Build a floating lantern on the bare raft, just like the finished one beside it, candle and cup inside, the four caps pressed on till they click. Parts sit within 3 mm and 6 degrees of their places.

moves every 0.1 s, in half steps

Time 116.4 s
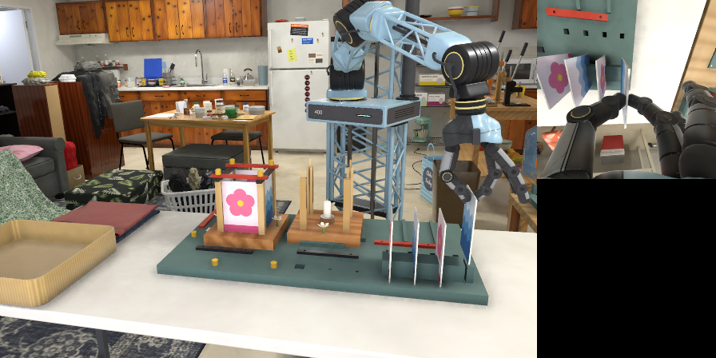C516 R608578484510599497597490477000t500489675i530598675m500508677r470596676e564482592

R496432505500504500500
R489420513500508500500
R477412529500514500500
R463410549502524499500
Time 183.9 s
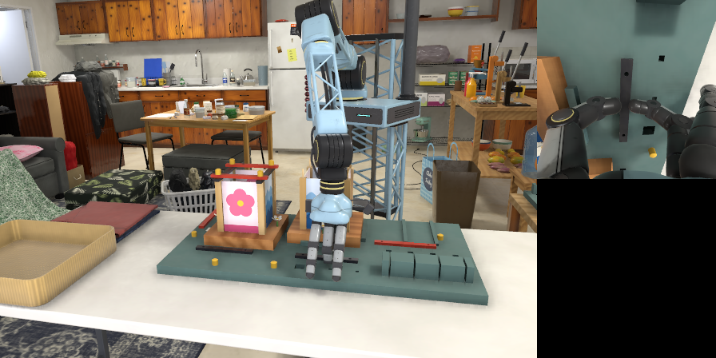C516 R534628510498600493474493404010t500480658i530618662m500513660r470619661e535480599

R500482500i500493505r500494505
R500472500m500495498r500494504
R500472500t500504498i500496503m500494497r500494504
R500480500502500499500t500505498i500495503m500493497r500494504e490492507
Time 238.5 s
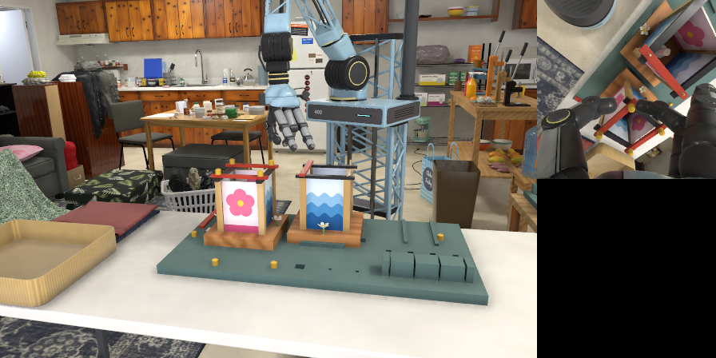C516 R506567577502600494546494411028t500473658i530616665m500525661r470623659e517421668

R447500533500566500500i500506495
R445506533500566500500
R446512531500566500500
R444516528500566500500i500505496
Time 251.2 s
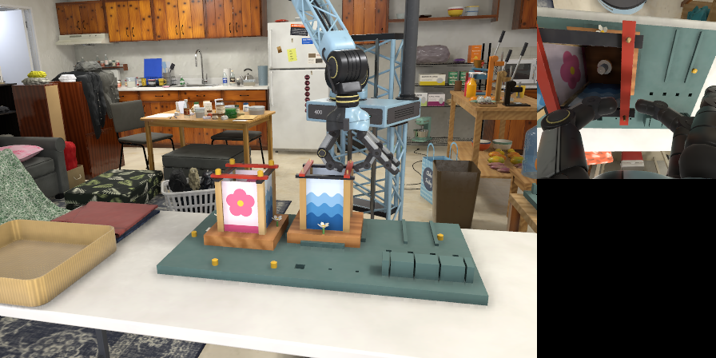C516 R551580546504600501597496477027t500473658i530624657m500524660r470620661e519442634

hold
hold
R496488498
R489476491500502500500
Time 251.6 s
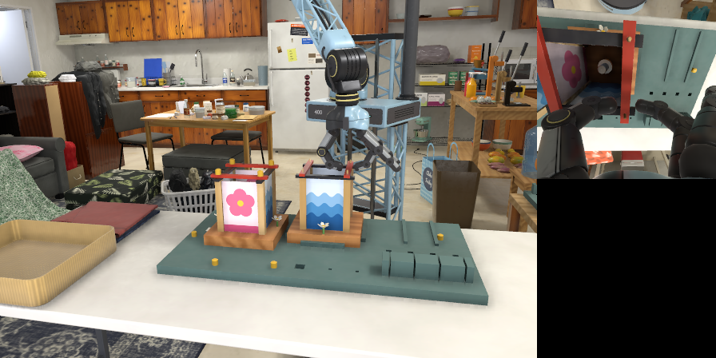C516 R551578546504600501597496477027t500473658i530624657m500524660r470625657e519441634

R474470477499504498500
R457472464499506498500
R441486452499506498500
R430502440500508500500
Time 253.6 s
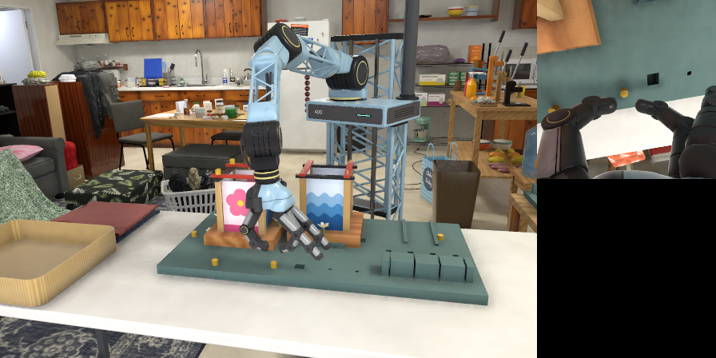C516 R499618503507600497590493457027t500473658i530624657m500524660r470625657e505499609

hold
R500506500
R500514500500502503500e497510500
R500526500
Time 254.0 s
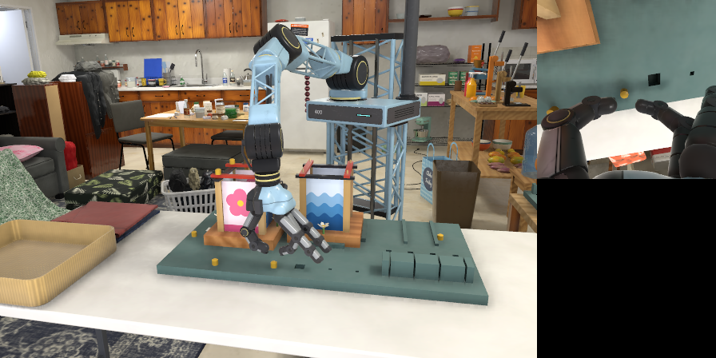C516 R499620502505600496590494457027t500473658i530624657m500524660r470625657e505500608

R501532502t500501500
R500530500
R500520500
R501512502
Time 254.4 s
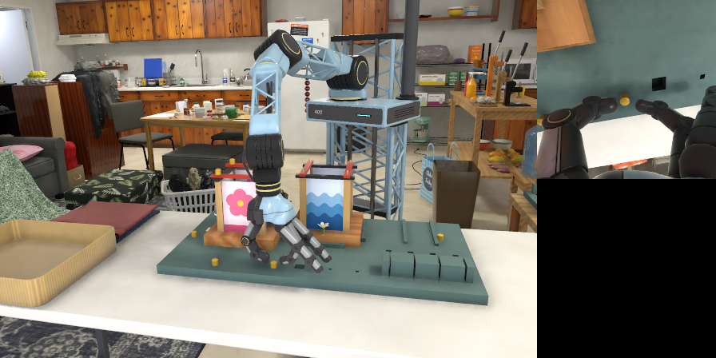C516 R499626502505600496590494457027t500474658i530624657m500524660r470625657e505504607

R501506502
R500504500
Rt500502500m500498500
Rt500505500m500494500
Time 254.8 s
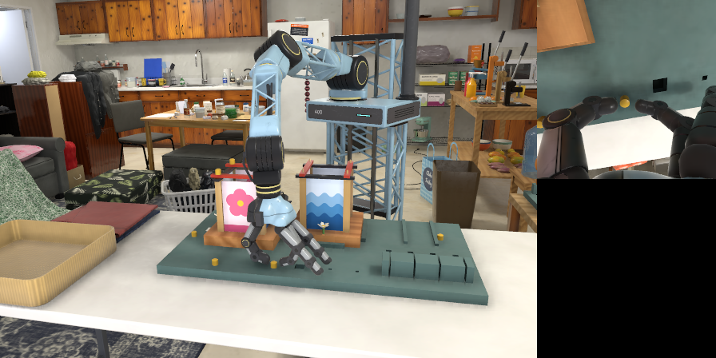C516 R499626502505600496590494457025t500475658i530624657m500523660r470625657e505504607

hold
Rt500504500m500494500
Rt500503500m500494500
Rt500503500m500494500
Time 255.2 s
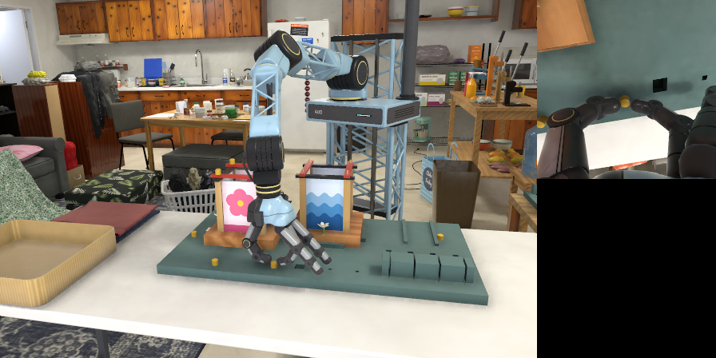C516 R499626502505600496590494457013t500479659i530624657m500516661r470625657e505504607

Rt500504499m500494499
Rt500504499m500494499
Rt500500499m500498499r500499501
Rt500502498i500496503m500496497r500495504
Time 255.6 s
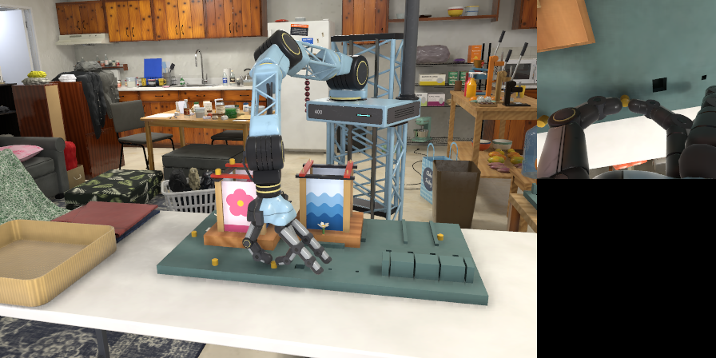C516 R499626502505600496590494457009t500481658i530624657m500513660r470625657e505504607

R500500500i500493506m500496497r500493506
R500494500t500503498i500493506m500495497r500493506
R500486500i500492506m500495498r500492506
R500478500i500492506r500492506
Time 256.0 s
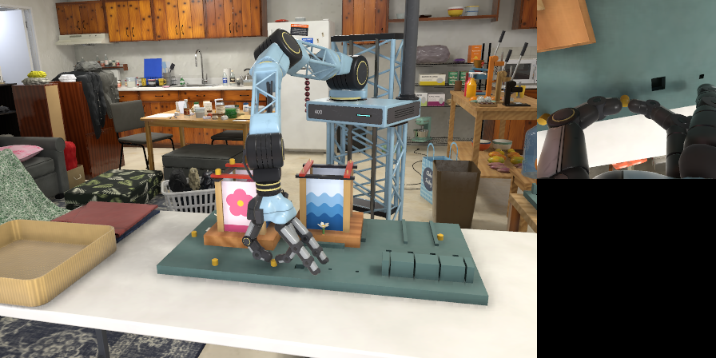C516 R499624502505600496590494457008t500481658i530615665m500513660r470615665e505503607

R498474501i500492506r500492506
R498478501i500492505r500492505
R500484500
hold
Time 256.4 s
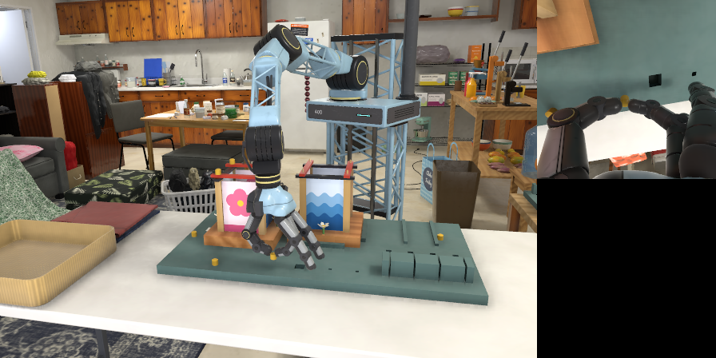C516 R499620502505600496590494457008t500481658i530606671m500512660r470606671e505500608

Rt500503499i500496502r500495503
Ri500495503r500494503
hold
R501496502
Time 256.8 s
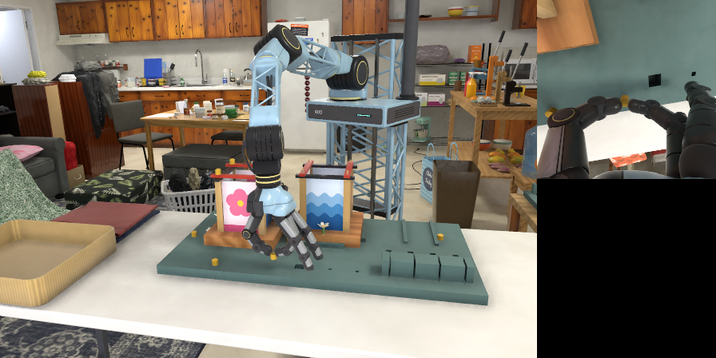C516 R499620502505600496590494457008t500481658i530602673m500512660r470600674e505500608

R501480504
R503458510500498500500
R511438522500496500500
R517424534500496500500
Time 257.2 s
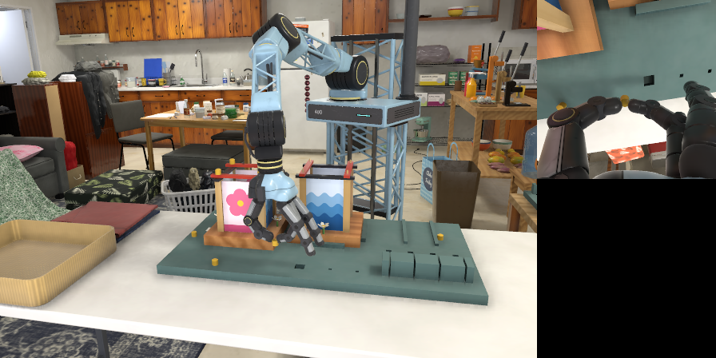C516 R500612505505600496591494458008t500481658i530601674m500512660r470600674e505492611

R523412550500494500500
R527406562502492499500
R531404567502490499500e489404560
R531408567502490499500
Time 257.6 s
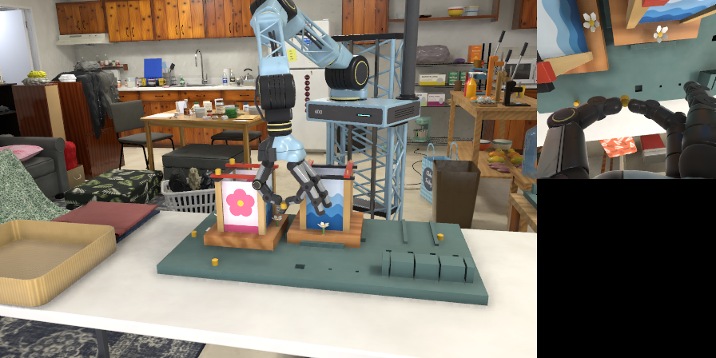C516 R507590519505600496593494464008t500481658i530601674m500512660r470600674e503470622

R531418567503492498500
R534430567503492498500
R534446567503490498500
R531458567502490499500
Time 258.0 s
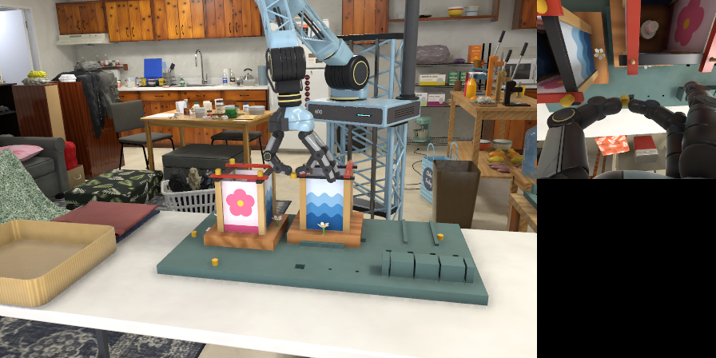C516 R514576533505600496596494471008t500481658i530601674m500512660r470600674e504452635

R528474563502492499500
R528484556503492498500
R522494544503494498500
R515500531502496499500
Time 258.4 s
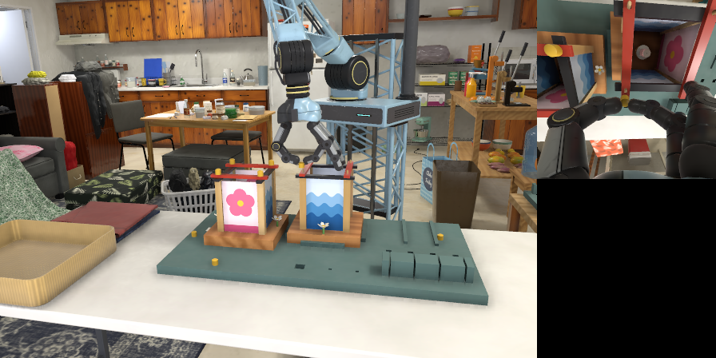C516 R520573544506600497597494476008t500481658i530601674m500512660r470600674e506443643

R508500519
R504500509502498499500
hold
hold
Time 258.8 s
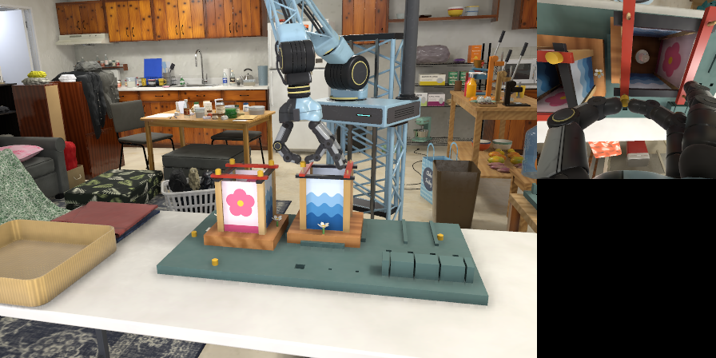C516 R520573546506600498597494477008t500481658i530601674m500512660r470600674e506442645

R500500500
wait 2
R500504500
R500508500500500503500
R500512500
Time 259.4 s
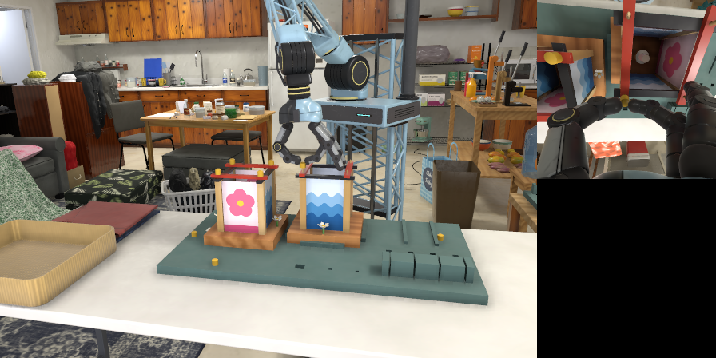C516 R520574546506600498597494477008t500481658i530601674m500512660r470600674e506442644

R500512500
R498510501
R498506501
hold
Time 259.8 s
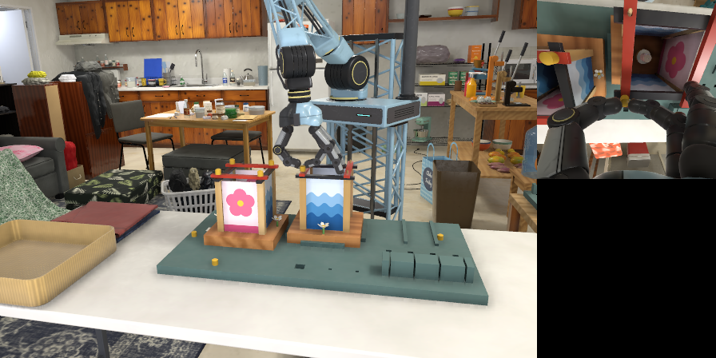C516 R520577546505600498597495477008t500481658i530601674m500512660r470600674e506443643

hold
R500502500t500505498i500501499m500492496r500502499
R500504500t500510495i500503498m500485491r500504498
R500508500t500515492i500501499m500477485r500502499
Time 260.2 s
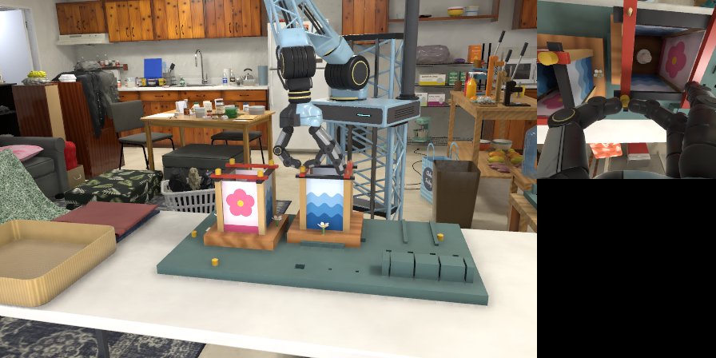C516 R520577546505600498597495477008t500481658i530602673m500512660r470602673e506443643

R500510500t500516491i500498501m500475483r500498501
R500514500i500495503m500474483r500495503
R501518502t500516490i500494503r500494503
R501518502i500495502r500495502
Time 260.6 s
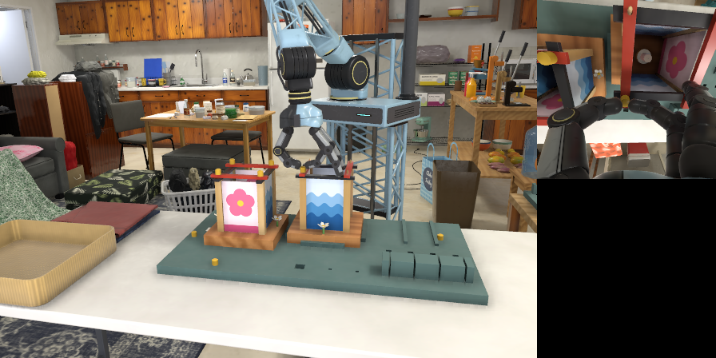C516 R520577546505600497597495477008t500481658i530598675m500513660r470598675e506444643

R501520502
R500520500
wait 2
R501510502
R501502502t500513494i500499500m500480489r500499500
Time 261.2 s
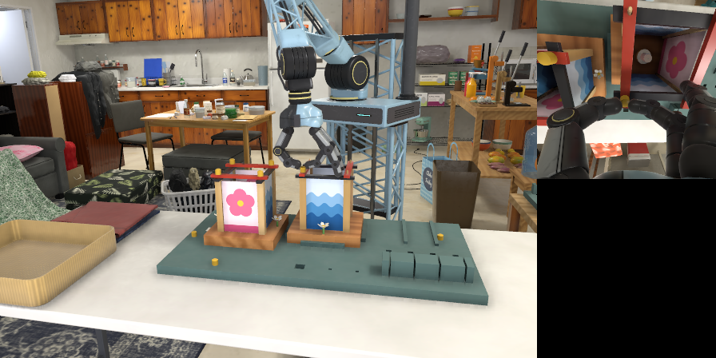C516 R520577546504600497597495477008t500481657i530595676m500513660r470595676e506444643

R500502500t500504498i500499500m500492497r500499500
Rt500500499i500501500m500500499r500501500
Rt500499499i500501500m500501499r500501500
Rt500499500m500501500
Rt500498500m500502500
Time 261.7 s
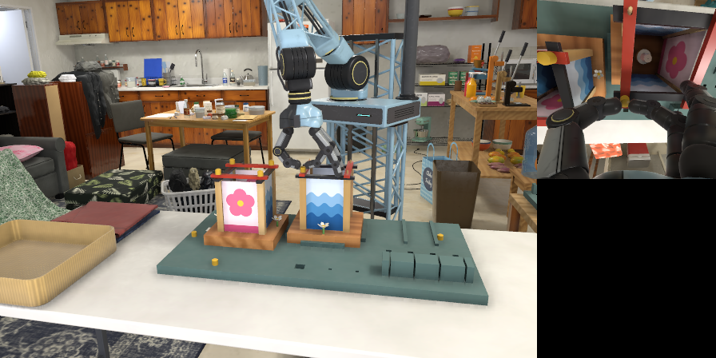C516 R520578546505600498597495477010t500480657i530596676m500513659r470596676e506444643

R501500502t500496500m500504500
Rt500491501i500509495m500510500r500509495
Rt500490501i500519489m500512501r500517491
Rt500493501i500520488r500517490
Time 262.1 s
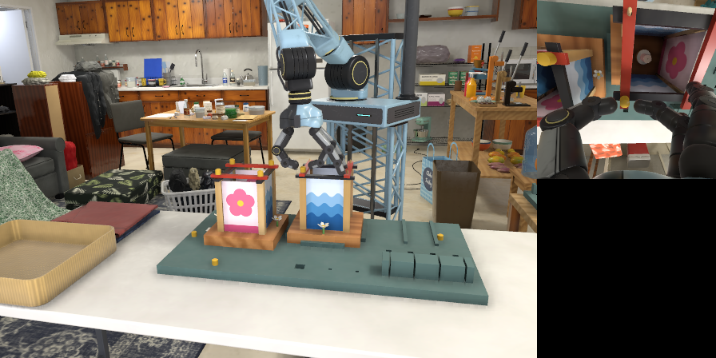C516 R520578546505600498597495477028t500472658i530608669m500523660r470607670e506444643

Rt500497500i500518488r500516490
Ri500511492r500513490
Ri500508494r500510492
Rt500501500r500506495
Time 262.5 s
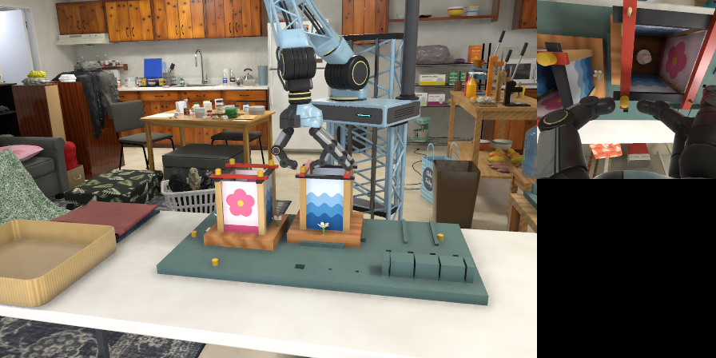C516 R520578546505600498597495477032t500471657i530623658m500526660r470622659e506444643

Ri500502498
Ri500501499
hold
Ri500503497
hold
R499498498t500501500i500502498m500498500r500500499
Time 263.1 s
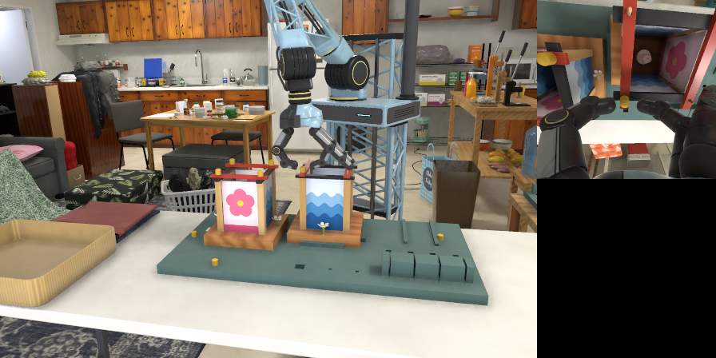C516 R520578546505600498597495477032t500471657i530622659m500526660r470624657e506444643

R495492496500504500500m500497499r500499500e494502505
R488486494500510500500t500503499i500499500m500494498r500497503
R472480485500522500500t500500501i500503497m500499500r500501499
R459478473500536500500t500501501i500505496m500501501
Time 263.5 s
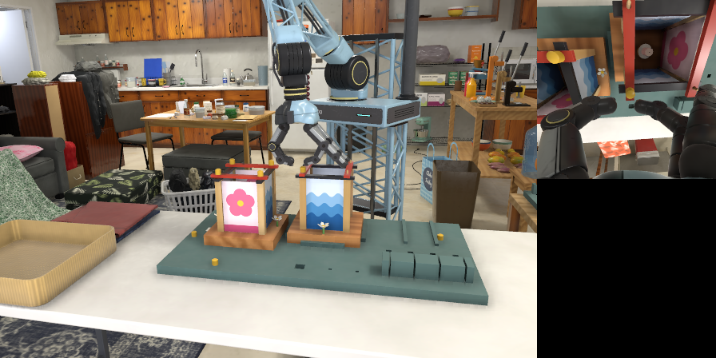C516 R516574544504600497594495465026t500473658i530619662m500522659r470623659e506443643

R443480462499548498500i500503497r500501499
R433482455499558498500i500505496r500503497
R426488452500564500500i500502498r500503497
R425496451500566500500r500505496
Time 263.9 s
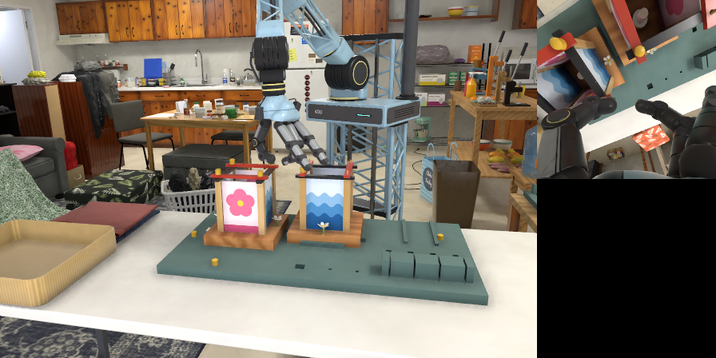C516 R501571534504600495569494428028t500473658i530624657m500524660r470620661e506446639

R424508449500566500500r500503497
R421518451498566501500
R423532452498566501500r500504496
R425546451498566501500
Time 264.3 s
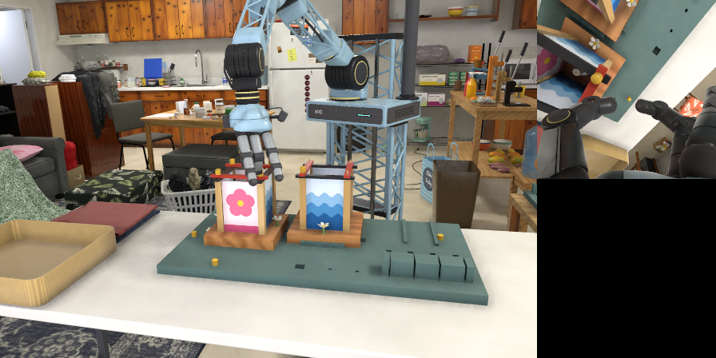C516 R486574525502600494530494405028t500473658i530625657m500524660r470620661e506455630

R424564449498564501500r500505496
R424578449498564504500r500505496e493588446
R429590453498560504500r500504496
R436598460497554502500r500501499
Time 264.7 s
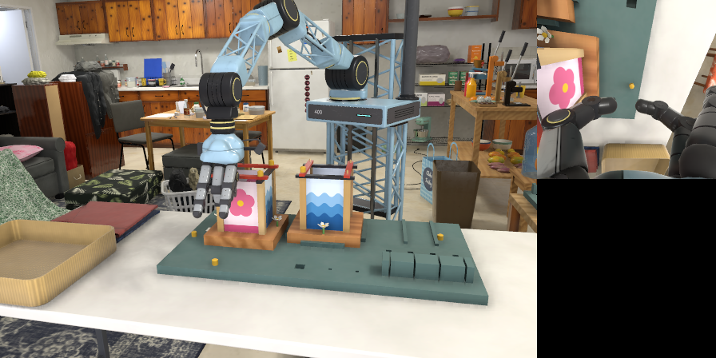C516 R468593513499600494477494403028t500473658i530625657m500524660r470623658e505475618

R451600466497544502500r500502498
R462598475498532504500
R479586485500518503500
R491572494498506501500
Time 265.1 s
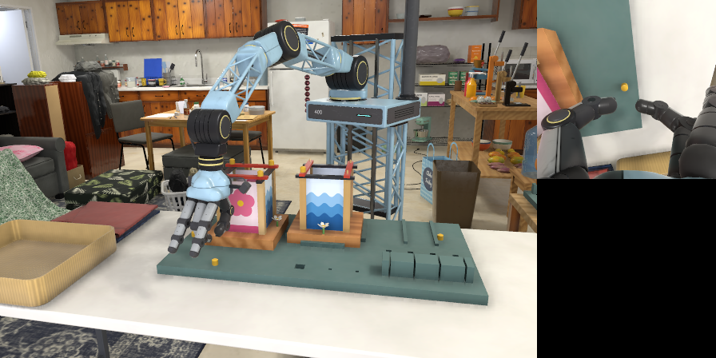C516 R461613508497600495457494410028t500473658i530625657m500524660r470623659e505496610

R497546500
R498524501
R500508500498500501500
hold
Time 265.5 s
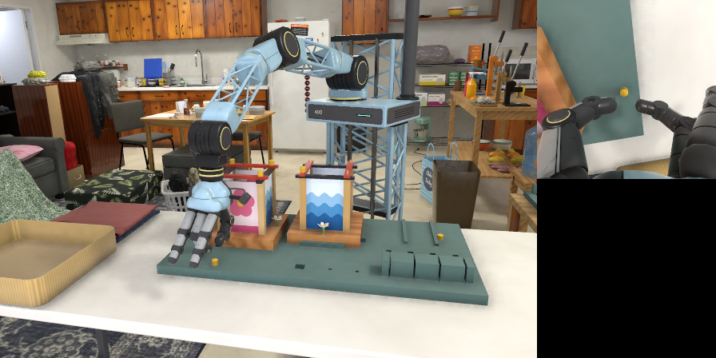C516 R460617508497600494457493410028t500473658i530625657m500524660r470623659e504500609

hold
hold
R500508500
R501516502
R501526502498500501500
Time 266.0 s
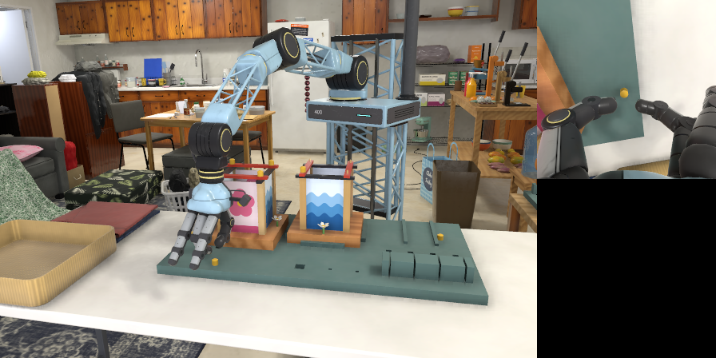C516 R461619508497600494457493410028t500473658i530625657m500524660r470623659e504501609

R501532502t500501500m500499500
R501530502
R500522500
R500512500
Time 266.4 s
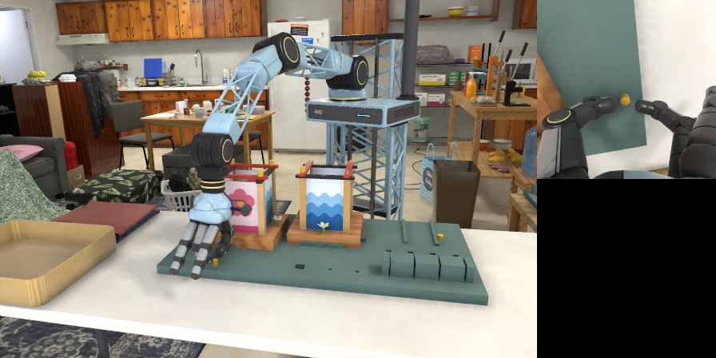C516 R461625508496600493457492410026t500474658i530625657m500523660r470623659e504505608

R500506500
hold
hold
Rt500502500m500498500r500502498
Rt500505500m500495500
